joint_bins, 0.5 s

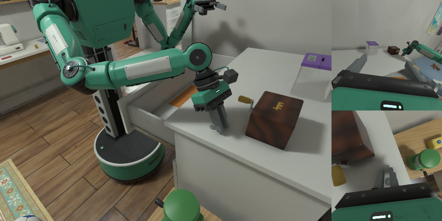R joints 63 19 -50 63 -146 80 40, 840 -212 20, 47 -9 -88, -18 -98 1, 15. L joints 7 28 20 134 -111 60 -14, 536 299 233, 83 -56 -7, -56 -83 3, 110. Torso joints 695. Camera 975 -604 385, -53 60 -60, 78 62 -8

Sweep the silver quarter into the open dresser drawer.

129 129 123 126 131 125 130 35 129 128 128 128 128 128 128 255 127
